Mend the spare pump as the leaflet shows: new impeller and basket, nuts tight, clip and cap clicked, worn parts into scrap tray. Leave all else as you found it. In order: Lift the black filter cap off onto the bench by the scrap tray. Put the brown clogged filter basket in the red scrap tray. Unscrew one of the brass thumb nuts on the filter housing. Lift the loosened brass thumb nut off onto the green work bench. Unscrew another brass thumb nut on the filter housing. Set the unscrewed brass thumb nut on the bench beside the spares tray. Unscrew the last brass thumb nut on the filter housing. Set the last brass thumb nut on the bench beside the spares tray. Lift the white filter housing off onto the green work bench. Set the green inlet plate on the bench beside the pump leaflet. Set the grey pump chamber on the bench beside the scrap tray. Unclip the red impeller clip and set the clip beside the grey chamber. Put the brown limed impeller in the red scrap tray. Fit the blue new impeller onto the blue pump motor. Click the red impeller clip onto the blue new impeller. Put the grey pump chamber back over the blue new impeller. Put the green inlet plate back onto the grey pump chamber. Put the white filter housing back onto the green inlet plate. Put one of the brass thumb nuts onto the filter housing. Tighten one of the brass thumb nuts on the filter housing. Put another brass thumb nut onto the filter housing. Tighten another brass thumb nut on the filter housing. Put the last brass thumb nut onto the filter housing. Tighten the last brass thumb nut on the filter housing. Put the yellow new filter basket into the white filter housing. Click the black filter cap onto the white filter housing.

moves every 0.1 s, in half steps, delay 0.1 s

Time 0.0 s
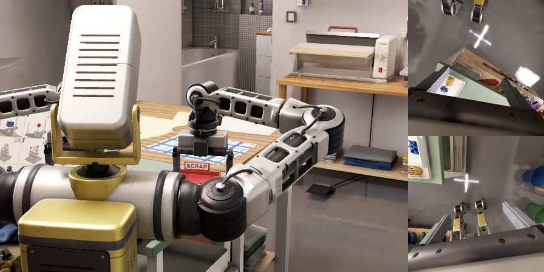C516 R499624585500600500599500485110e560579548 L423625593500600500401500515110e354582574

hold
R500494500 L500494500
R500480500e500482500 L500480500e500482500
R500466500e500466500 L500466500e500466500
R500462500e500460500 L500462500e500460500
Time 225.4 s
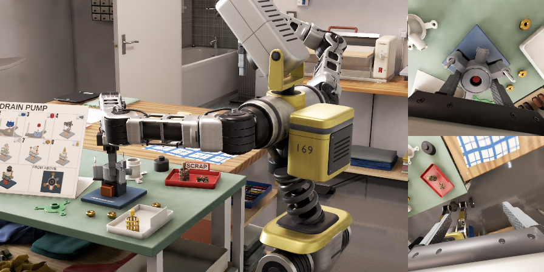C516 R541587761500600500561500580110e605565752 L430652692500600500509500400069e448598621

hold
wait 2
L500472500
L500442500
L500420500
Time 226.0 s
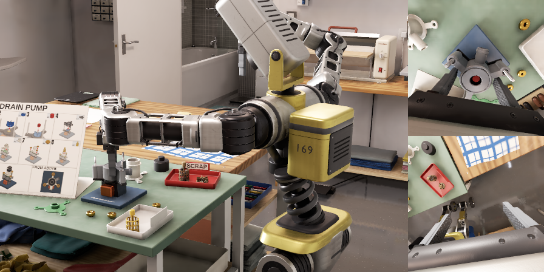C516 R541587761500600500561500580110e605565752 L430650692500600500509500400076e448597621

L500418500
L502446501
hold
L500500500
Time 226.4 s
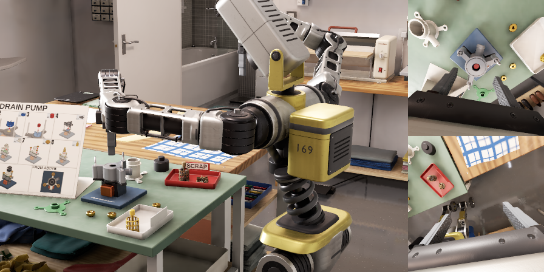C516 R541587761500600500561500580110e605565752 L430635692499600501509501400076e448590622

hold
B500500499
B500500491
B500500477
R502500501 L501500503 B500500461
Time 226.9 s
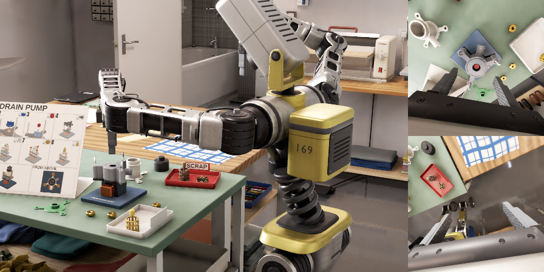C516 R543587761500600500561500579110e607565752 L431635693500600500508500400076e448590623

R504500502 B500500448
B500500438
R503500499 L502500501 B500500432
B500500431
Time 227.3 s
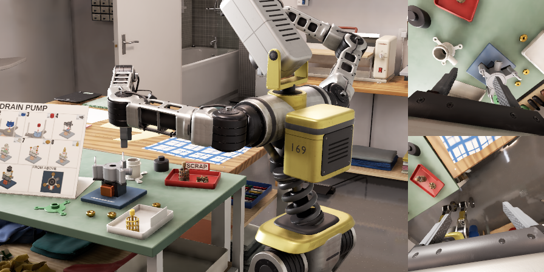C516 R558587762500600500571500571110e624565744 L439635709500600500496500400076e448590641

B500500435
B500500442
B500500453
B500500467
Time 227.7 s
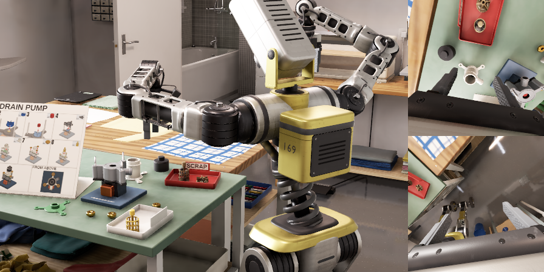C516 R587587760500600500585500553110e644565729 L459635735500600500473500404076e451590663

R497500501 L498500499 B500500483
R495500502 L496500498
hold
hold
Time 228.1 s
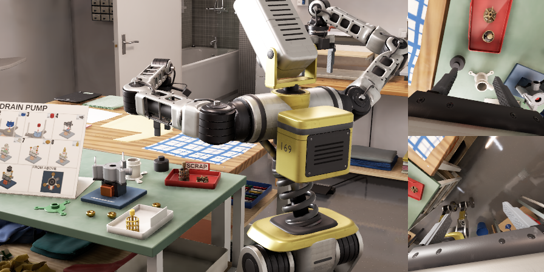C516 R595587758500600500588500548110e650565724 L465635741500600500467500406076e453590670

hold
L497500496500498500470
L483500485500486500500
L465502467500474500500
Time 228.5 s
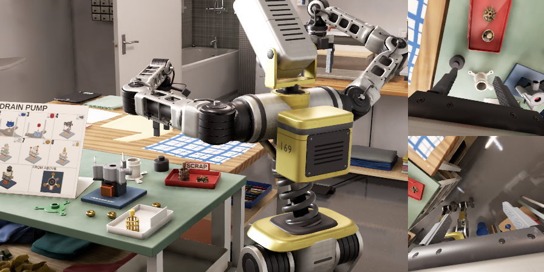C516 R595587758500600500588500548110e649565724 L465635741500600500468500405071e453590670

L447502449500470500500
L434502439500470500500
L428502433500470500500
L425502430498470499500
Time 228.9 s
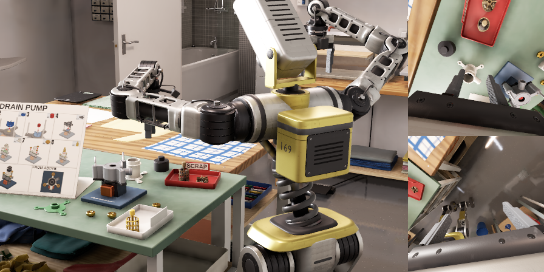C516 R595587758500600500588500548110e649565724 L456635732499600500486500401046e444591659

L423502429498468499500
L423502429500468500500
L424502427500470500500
L424502427498470499500
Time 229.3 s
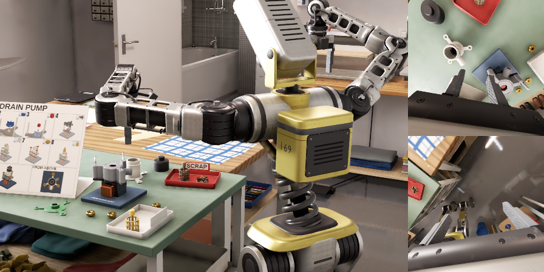C516 R595587758500600500588500548110e649565724 L437636715500600501512501401046e437592643

L425502430498470499500
L425504430500470500500
L423504429499468502500
L423502429499468502500
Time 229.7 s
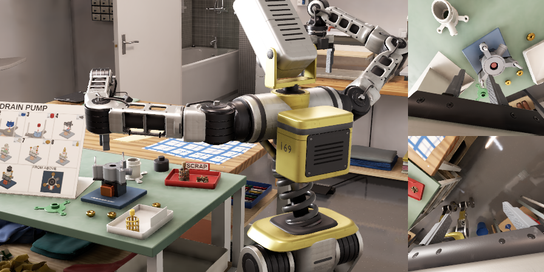C516 R595587758500600500588500548110e649565724 L421636699500600500535500406046e433593629

L423500429500470500500
L425504430500470500500
L427512431500470500500
L431526437500468500500
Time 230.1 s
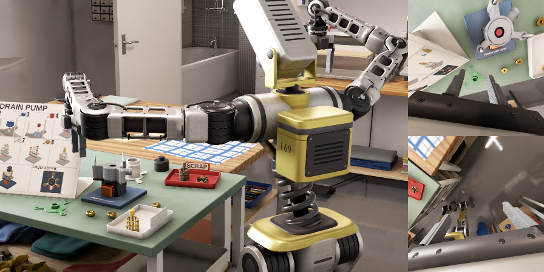C516 R595587758500600500588500548110e649565724 L406637685500600500554500416046e433593618

L450556453500468500500
L469586472499470502500
L478596480499470502500
L481592484500470500500e500516500
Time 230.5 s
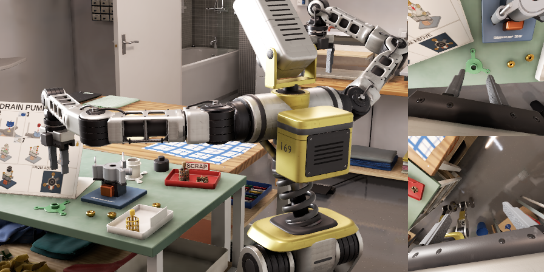C516 R595587758500600500588500548110e649565724 L393649673500600500574500433046e433597613

L486576487500468500500
L491556491500470500500
L495530496500484500500
L498508499
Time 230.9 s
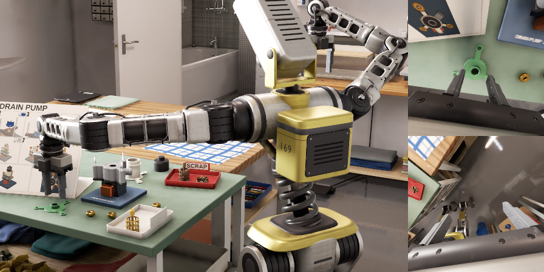C516 R595587758500600500588500548110e649565724 L389666670500600500588500452046e433600614

hold
hold
L500514500500498500500
L499528502
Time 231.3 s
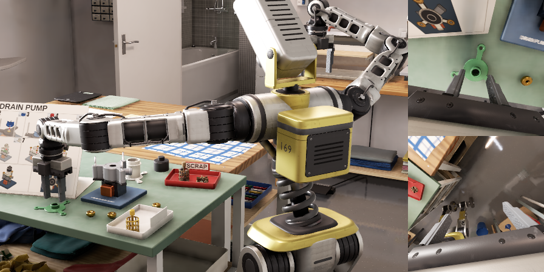C516 R595587758500600500588500548110e649565724 L389667670500600500588500453046e433601614

L499530502
L500524500
hold
hold
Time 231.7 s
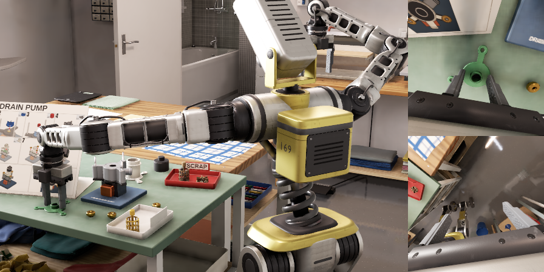C516 R595587758500600500588500548110e649565724 L389673670500600500589499454046e433602615

L500500500
hold
L500500500499500502460
L500500500499500502460
L500500500500500500472
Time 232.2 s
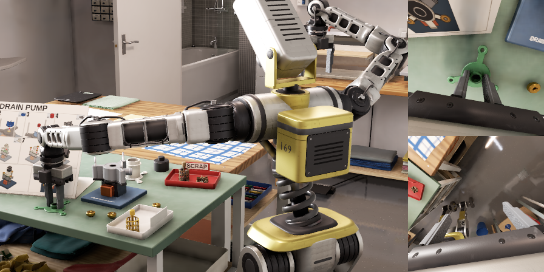C516 R595587758500600500588500548110e649565724 L389673670500600500589500454025e433603615

hold
L500498500
L500488500
L502474501
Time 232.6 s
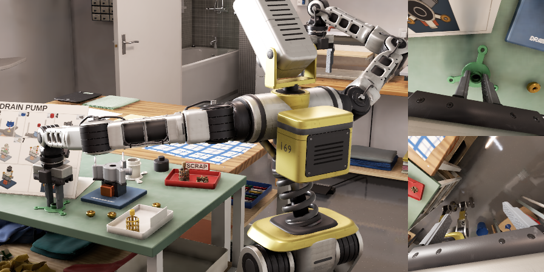C516 R595587758500600500588500548110e649565724 L389672670500600500589500454025e433603615

L504446502
L507420504
L509400504
L511394505
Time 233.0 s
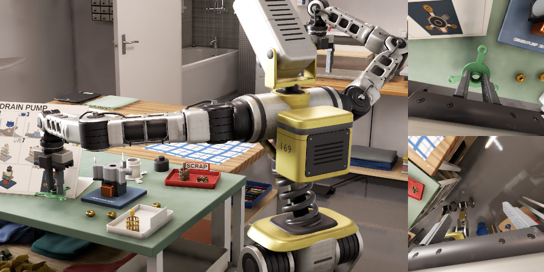C516 R594587758500600500588500548110e649565724 L390661670500600500589500454025e433599613

L519394511
L533404519
L560434532
L584464546
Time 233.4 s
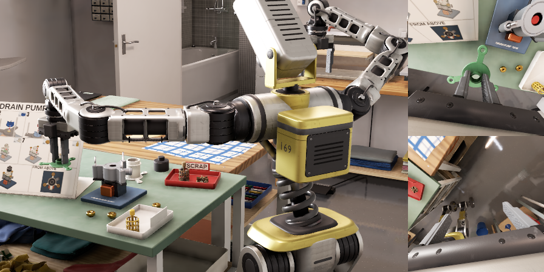C516 R595587758500600500588500548110e649565724 L396637674499600500589501454025e433594613

L595480551
L597482552e500490518
L595484551e499490524
L590488549e499494533
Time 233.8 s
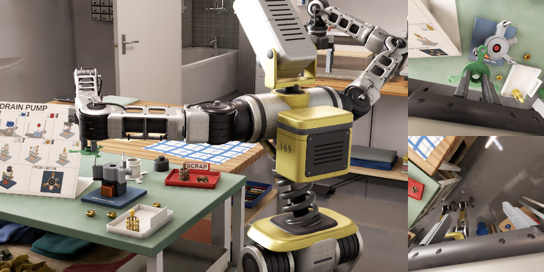C516 R595587758500600500588500548110e649565724 L417632685499600500589501454025e433592615

L571502537e500496527
L546516525e500502513
L523514511
hold
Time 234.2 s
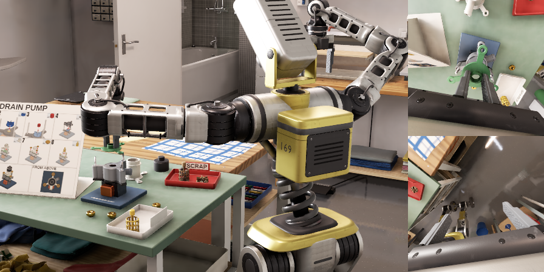C516 R595587758500600500588500548110e649565724 L430633692500600500589500454025e433592621

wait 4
L498500499
hold
hold
hold
L500520500
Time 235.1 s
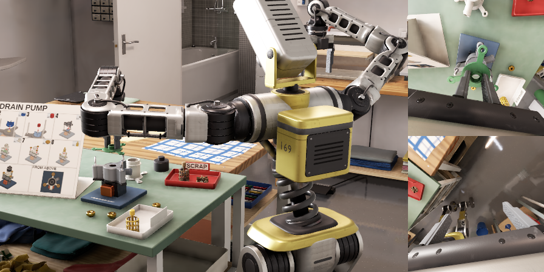C516 R595587758500600500588500548110e649564724 L430633692500600500589500454025e433592621

L500536500
L500534500
L500524500
L500522500502500501500
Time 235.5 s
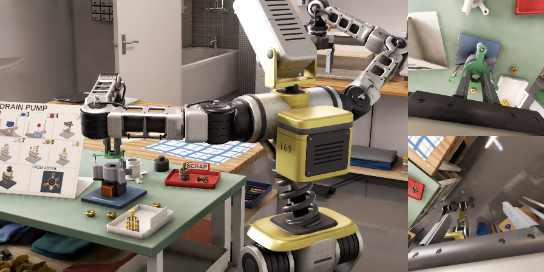C516 R594587758500600500588500548110e649564724 L430639692500600500589500454025e433593620

L500526500
L500526500
L499522502
L500514500
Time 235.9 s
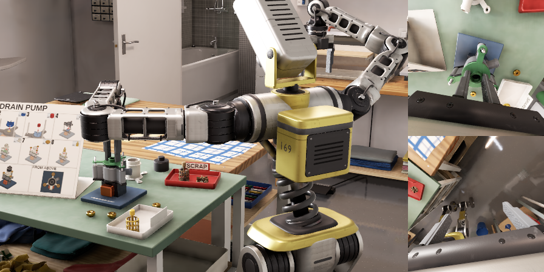C516 R595587758500600500588500548110e649564724 L430644692500600500589500454025e433595620

hold
hold
L500500500500500500516
hold
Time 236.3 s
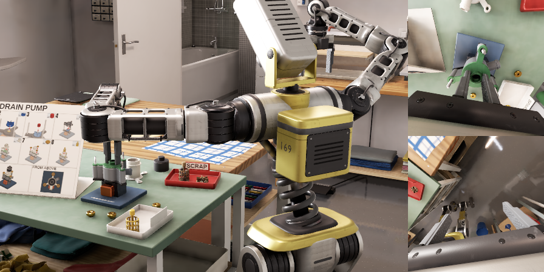C516 R595587758500600500588500548110e649564724 L430646692500600500589500454025e433596620

hold
hold
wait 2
L500486500
L500472500
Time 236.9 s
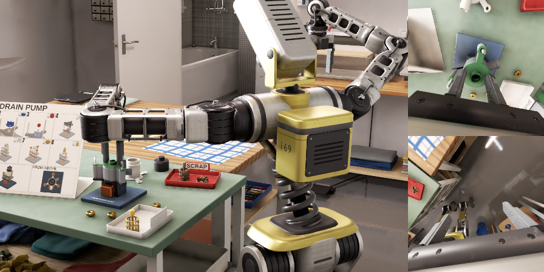C516 R595587758500600500588500548110e649564724 L430646692500600500589500454041e433596620

L500460500
L502454505500500500525
L506450528500504500500
L511454554500508500500
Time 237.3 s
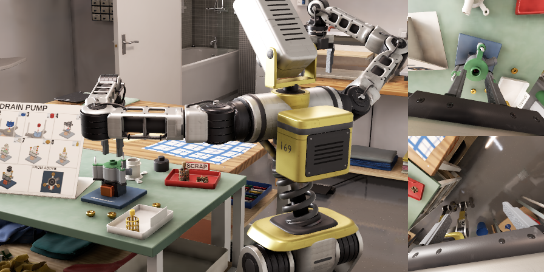C516 R595587758500600500588500548110e649564724 L430638692500600500589500454043e433594621

L518464582500510500500
L521476597500510500500
L524480605500510500500
L523480607499510502500
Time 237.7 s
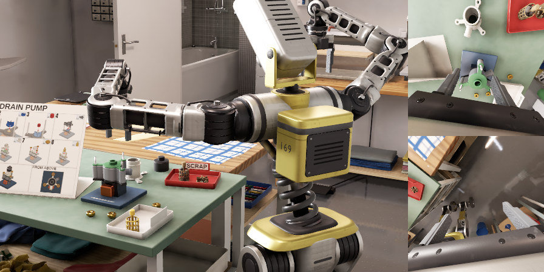C516 R595587758500600500588500548110e649564724 L434630708500600500586500448066e435590638

L522480604499510502500
L520484599502510501500
L516502577502510501500
L510516552502508501500
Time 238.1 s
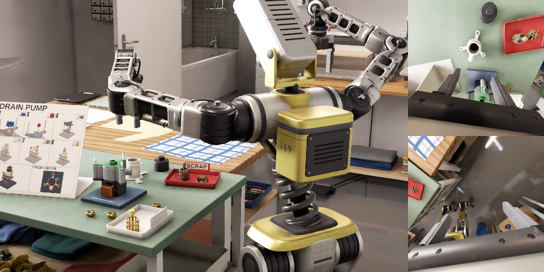C516 R595587758500600500588500548110e649564724 L438626729500600499582499443066e446586661

L503516526502506501500
hold
hold
hold
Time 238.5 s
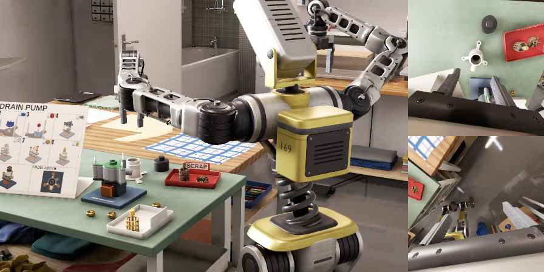C516 R595587758500600500588500548110e649564724 L440628738500600500578500438066e451586668

L500522500
L500544500500498500500
L498562499
L500572500
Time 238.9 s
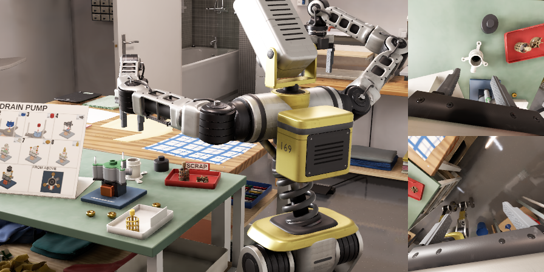C516 R595587758500600500588500548110e649564724 L440632738500600500579500439066e451589667

L500578500
L500576500
L500570500
L500562500
